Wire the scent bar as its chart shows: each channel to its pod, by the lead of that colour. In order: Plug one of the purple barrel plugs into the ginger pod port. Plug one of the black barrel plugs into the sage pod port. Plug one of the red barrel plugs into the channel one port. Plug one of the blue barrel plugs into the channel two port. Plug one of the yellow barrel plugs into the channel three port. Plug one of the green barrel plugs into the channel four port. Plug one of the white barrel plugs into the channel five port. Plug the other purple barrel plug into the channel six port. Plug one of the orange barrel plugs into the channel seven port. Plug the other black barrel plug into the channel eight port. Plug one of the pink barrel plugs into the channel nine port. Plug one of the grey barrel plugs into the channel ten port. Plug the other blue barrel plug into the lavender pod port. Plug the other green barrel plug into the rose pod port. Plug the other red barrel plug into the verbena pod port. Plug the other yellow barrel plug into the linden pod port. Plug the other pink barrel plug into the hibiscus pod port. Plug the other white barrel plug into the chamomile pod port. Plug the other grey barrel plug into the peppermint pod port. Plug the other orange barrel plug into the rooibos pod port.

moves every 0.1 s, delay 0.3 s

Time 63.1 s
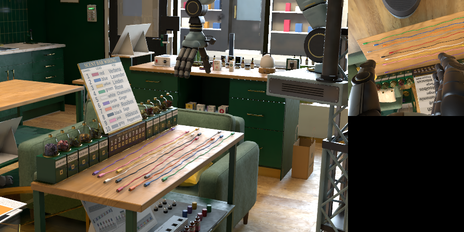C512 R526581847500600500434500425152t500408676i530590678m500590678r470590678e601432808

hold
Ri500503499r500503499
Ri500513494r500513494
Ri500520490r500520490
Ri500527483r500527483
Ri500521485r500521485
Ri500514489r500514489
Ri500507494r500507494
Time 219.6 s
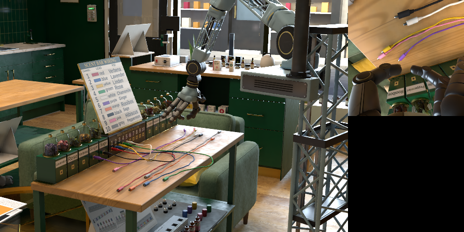C512 R517653920482598510425493434020t500478657i530625657m500521660r470624657e571480885

R499530504m500504500
R499529503500498501500
R499524501
R500516500
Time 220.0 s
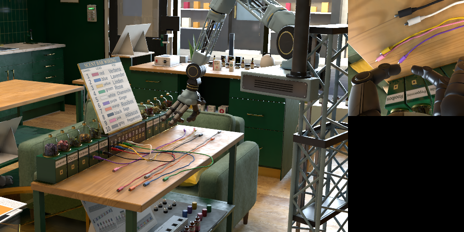C512 R517658921482598510426493433025t500475657i530625657m500523660r470624657e570484887

R500508495500500500500
R500503491
R496500492
R492500496
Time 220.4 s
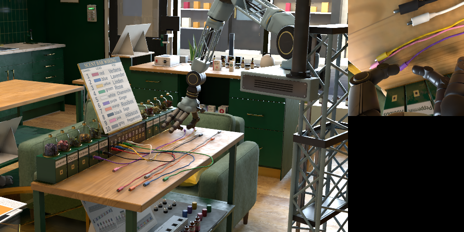C512 R516667921481598509427492432029t500473657i530625657m500525660r470624657e567493890

R493500499
R497500501t500500501
R501500505
R503500509
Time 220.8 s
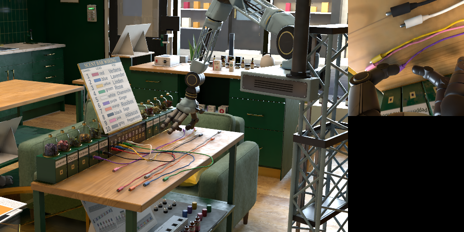C512 R514667919481598509427493432029t500473657i530625657m500525660r470624657e565492889

R503503508
R501505504
R500507500
R500506499
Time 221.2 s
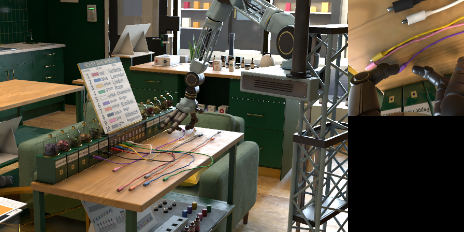C512 R515668921481598509427493432029t500473658i530625657m500525660r470624657e567493890

R500504499
R500504499
Rt500499501
hold
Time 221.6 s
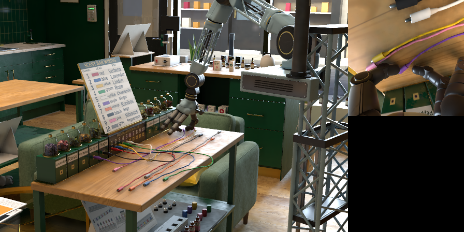C512 R515669921482598509427493432028t500474657i530625657m500525660r470624657e566495890

Rt500498502
Rt500502502m500497500
Rt500504501m500495500
Rm500495500
Rt500503501m500495500
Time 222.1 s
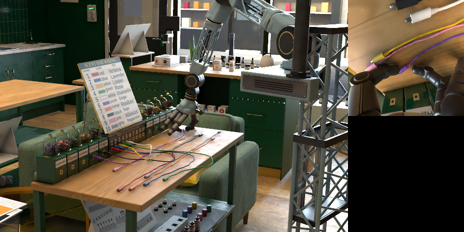C512 R515669921482598510427493432027t500474657i530625657m500524660r470624657e565495890

Rt500502501m500495500
Rt500502501m500495500
Rt500503501m500495500
Rt500503501m500500499
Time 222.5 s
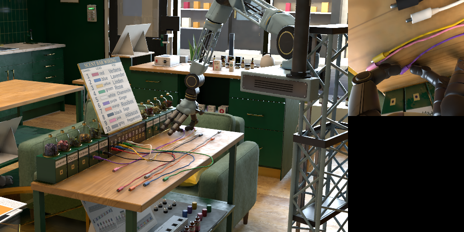C512 R515669921482598510427493432018t500477657i530625657m500518660r470624657e566495890

Rt500499501m500499500
Rt500504498i500498502m500491495r500498501
Rt500510495i500494505m500481489r500495504
Rt500514493i500492507m500477485r500493506
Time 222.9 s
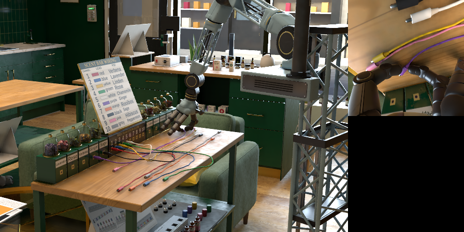C512 R515669921482598509427493432013t500479657i530625657m500516660r470624657e566495890

Ri500492506m500482489r500492506
Rt500514494i500492506m500480489r500492506
Rt500514494i500492506r500492506
Rt500514493i500492506m500479487r500492505
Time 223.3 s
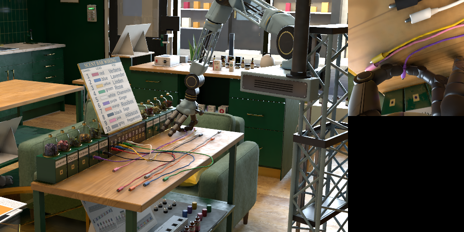C512 R515670921482598509427493432004t500482655i530618662m500509657r470617663e566495890

Rt500514493i500492506r500492505
Rm500478486r500492505
R500500500i500492506r500492505
R500497500i500493505r500492504
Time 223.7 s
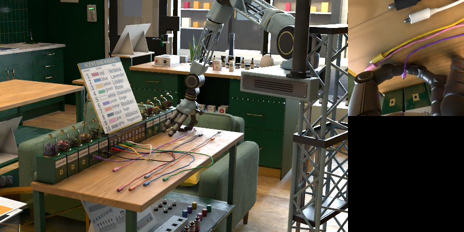C512 R515670921481598509427492432004t500483656i530615665m500509658r470607670e567495891

R500493500
R501490500
R500487500t500514492r500497501
R500484500t500511494i500499500m500482489r500496502
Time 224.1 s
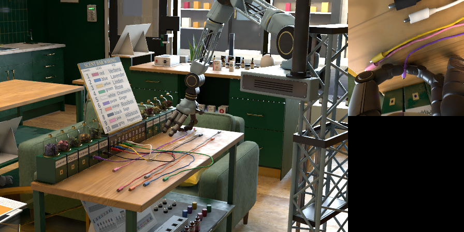C512 R515669921481598508427492432003t500483656i530611668m500509659r470598675e568495891

R500482500t500508496i500499501m500487493r500494502
R500483500t500505497m500491495r500496502
R500488500i500503498r500499500
R500494500i500503498r500502499
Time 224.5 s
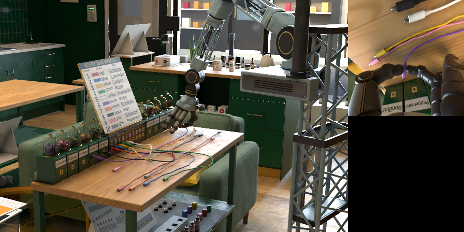C512 R515662921481598509427493432004t500483657i530603673m500510659r470593677e569489889

hold
Ri500500499
hold
Ri500498501r500501500
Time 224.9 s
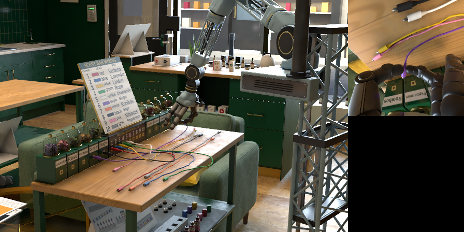C512 R515659921481598509427493432004t500483657i530606671m500510659r470593677e570487888

Ri500493503
R500498500
R500489499499499500500
R499478497t500506496i500495502
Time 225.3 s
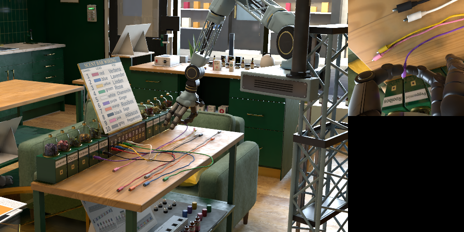C512 R515659921481598509427493432004t500483657i530603672m500510659r470594676e570487888

R498466493497497502500t500507496m500490494
R496459486496495503500m500491495
R495458478494494503500m500490494
R492460468493493503500t500509495m500487493
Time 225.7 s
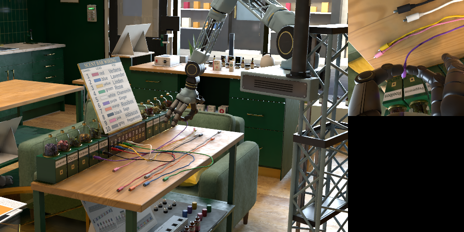C512 R514652920481598507429491431004t500483657i530596675m500510659r470594677e575481888

R490471457493492503500t500510494m500485491
R489482451493492503500t500512493m500483489
R487493447492492503500t500513492m500480487
R485499446492492503500t500514491m500478485
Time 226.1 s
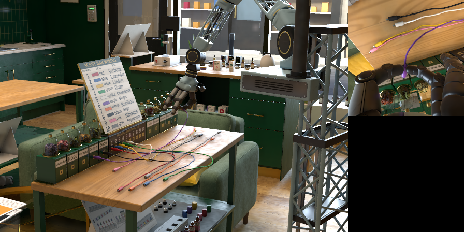C512 R512636908476597498436483425004t500483657i530595676m500510660r470594677e588472888

R483504446492492503500e496509505
R480506448492492503500t500516490m500476485e491513506
R477509449492492502500t500515491i500499501m500478487e488518508
R476511451493493502500t500514492m500481488e487523510
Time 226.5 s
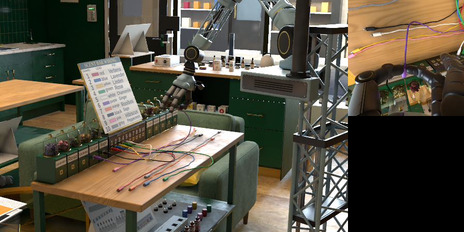C512 R506635886474595486445473421003t500483657i530595676m500510659r470594677e589472888

R475512452493493502500t500513493m500481489r500499500e484526510
R474513453493493502500t500510495i500497501m500486493r500497501e483528510
R473513454492492502500t500509495i500498501m500488493r500498501e481530508
R473515454492492502500t500508495i500499500m500489494r500501500e479533507
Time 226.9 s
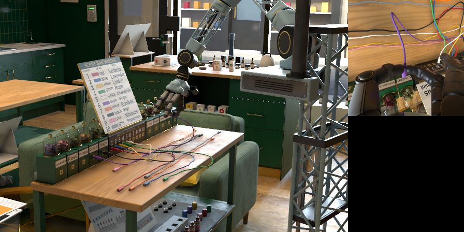C512 R497639866473593474454464419003t500483657i530594677m500509660r470594677e582480891

R471515455492493502500i500501499e478536507
R470518457493493501500e476540507
R467522464493493501500e475547506
R465526471493493501500i500501500
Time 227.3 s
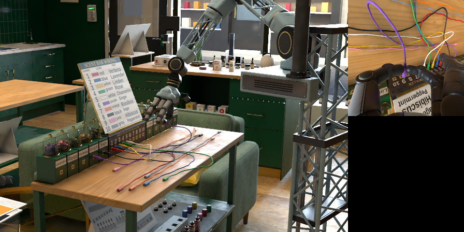C512 R487643850474590464462456418003t500483658i530592677m500510661r470593677e576489893

R466526481494495501500t500509494i500501500m500487493r500501499
R470524488496497501500
R476520494498498501500
R482516496
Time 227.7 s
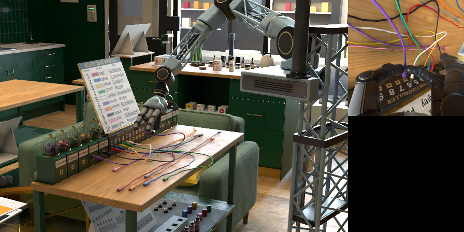C512 R472654835479585452471447420003t500483658i530594676m500510661r470594677e563512895

R490509500500500501500t500508495m500489494
R497503500t500509494m500488493
Rt500508495m500489494
hold
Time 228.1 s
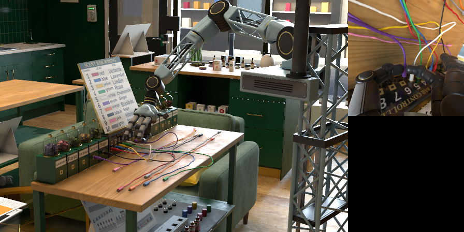C512 R464660833479584450473446420003t500483658i530594676m500510661r470595676e559521894

hold
hold
hold
Ri500513493r500513493
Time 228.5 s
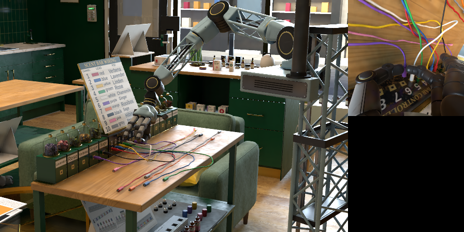C512 R464660833479584450473446421003t500483658i530594676m500510661r470595676e558522894

Ri500515492r500515492
Ri500515491r500515491
Ri500515490r500515490
Ri500514490r500514490
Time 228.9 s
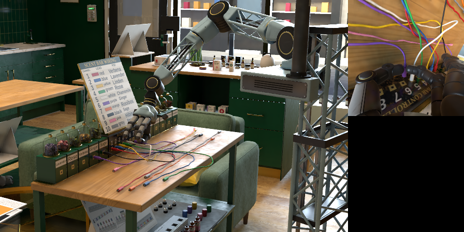C512 R464660833479584450473446420003t500483658i530604671m500510661r470604671e558522894

Ri500511492r500510492
Ri500508493r500508493
Ri500505495
hold
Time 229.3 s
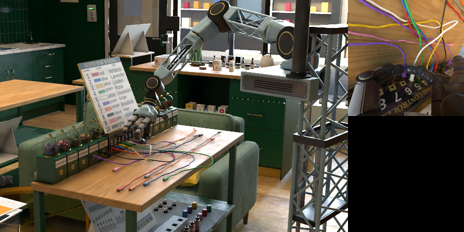C512 R464660833479584450473446420003t500483658i530621660m500510661r470621660e558522894

hold
R496499501500502499500
R491499503500504498500
R491499503500504498500
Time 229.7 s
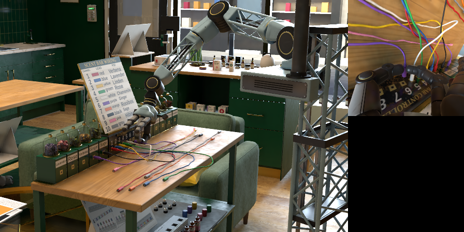C512 R464660833479584450473446420003t500483658i530625655m500510661r470625656e558522894

R495500502
R497499502
R497499502
R497500501
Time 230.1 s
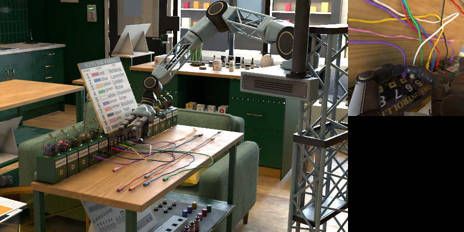C512 R461660834478584451468446422003t500483658i530626655m500510661r470626656e556521893

R497500501
hold
hold
hold
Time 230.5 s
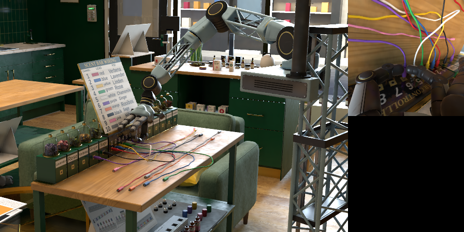C512 R460660835478584451468446422003t500483658i530626655m500510661r470626656e556522893

Rt500504499i500498502m500494497r500498502
Rt500508496i500496504m500488493r500496504
Rt500512494i500494506m500482489r500493506
Rt500515491i500493506m500477484r500493506
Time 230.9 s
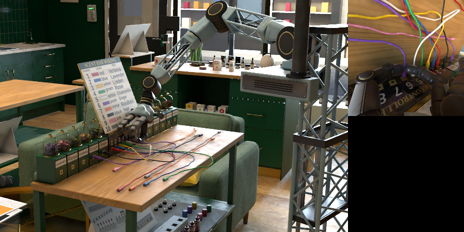C512 R460660835478584451468446422003t500483658i530625655m500510661r470625656e556522893

Rt500517490i500492506m500475482r500492506
Rt500517489i500492506m500474481r500492506
R498500501500499500500i500492506r500492506
Ri500492505r500492505
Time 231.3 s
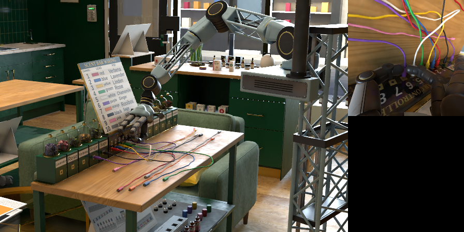C512 R460660835478584451468446422003t500483658i530618663m500510661r470617663e556522893

R497500501i500492505r500492505
R495500502i500492505r500492505
R493500503i500492505r500492505
R492500504i500492504r500492505
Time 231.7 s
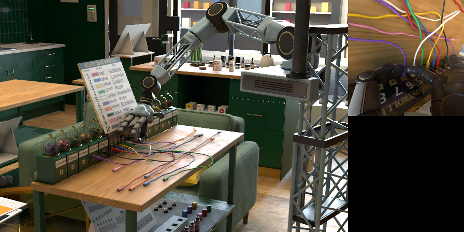C512 R460660835479584450470446422003t500483658i530608669m500510661r470611667e556522893

R490499504i500493504r500492505
R489500505i500494503r500492505
R488500505
R487499506
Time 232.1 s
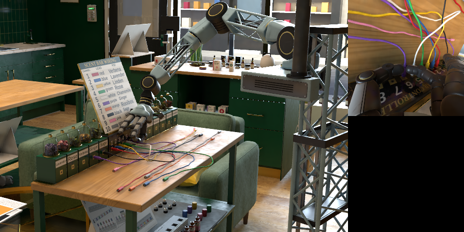C512 R460660835479584450471446421003t500483658i530598675m500509661r470609669e556523893

R487499506
R488499505500504498500
R491499503
R495499502
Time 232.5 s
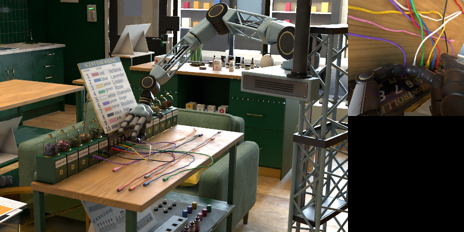C512 R459660835479584450474446420003t500483658i530595676m500509661r470609669e556524893

R497499501
R498500500
R497500501
R495500502
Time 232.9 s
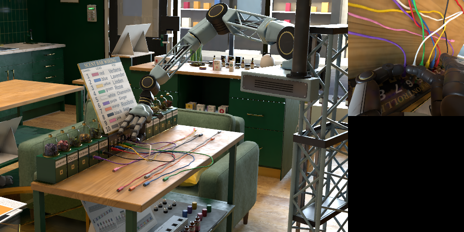C512 R459660836478584450475446420003t500483658i530595676m500509661r470608669e556524893

R493500502
R492500503
hold
R493499502
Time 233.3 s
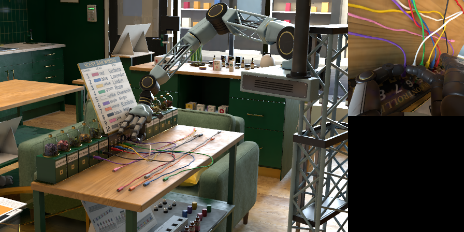C512 R459660836479584450475446420003t500483658i530595676m500509661r470609669e556524893

hold
hold
R495500502t500513492m500480486r500494503
R496500501t500505498m500493496r500498501
R497500501t500499500m500500501r500501500
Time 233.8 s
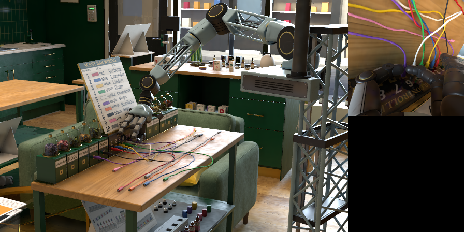C512 R459660836479584450475446420003t500483658i530595676m500509661r470608669e556524893

Rm500501500r500500501
Rt500499500r500499500
R496499501t500499500m500501500r500501499
R498496503t500496500m500503500
R500491505t500493500i500510495m500509499r500505497
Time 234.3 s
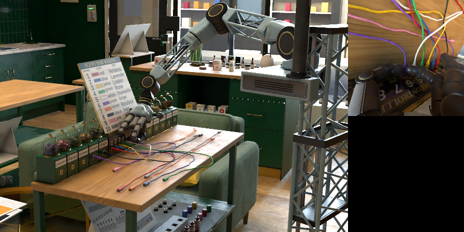C512 R459660835479584450474446420005t500482659i530595676m500510661r470609669e556524893

R504486508t500494499i500517491r500507495
R509484508t500498499i500519489r500508494
R513484506t500501500i500515489m500502500r500511491
R513486504t500503500i500511491
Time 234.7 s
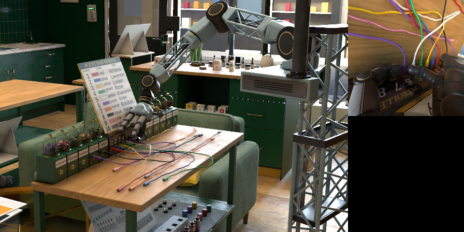C512 R459658836478584451472446420015t500478659i530600674m500516660r470612667e556522893

R509491503t500502500i500510492
hold
Rr500501499
hold
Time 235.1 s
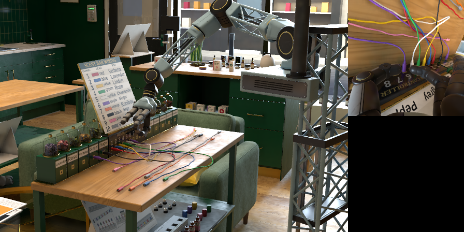C512 R464652839478584451470446421018t500478658i530621660m500519660r470623658e562515895

hold
R504495491501498500500
R508491479502495500500
R510488465504491500500
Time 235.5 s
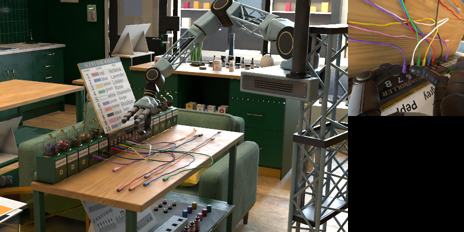C512 R464652839479584451470446421018t500478658i530624657m500519660r470624657e562515895

R510489456505487500500
R507490449506484500500
R505493445506482500500
R502495443507481501500i500500499
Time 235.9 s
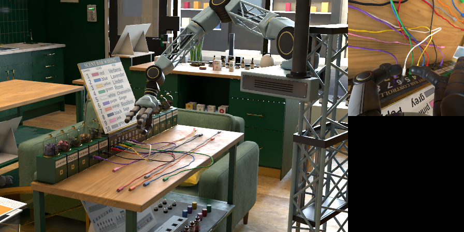C512 R467649829483586452477449417018t500478658i530624657m500519660r470624657e559510892

R501497442507481502500
R499498442507481502500i500501498
R499499442506481502500i500503497
R498499443506481503500i500503497
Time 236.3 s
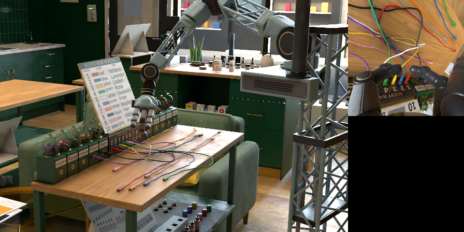C512 R469646805494590458502458409018t500478658i530621660m500519660r470624657e543500875

R499499443506481504500
R499499442506481504500i500503497
R499499442506481504500i500503497
R498499442505481505500i500503497
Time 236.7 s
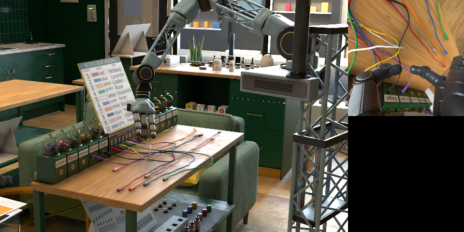C512 R469646782500594465528466410018t500478658i530619662m500519660r470624657e530496856

R499499442505481505500i500503497
R500500443504481506500i500504497
R499500443504481506500
R499501443504481506500
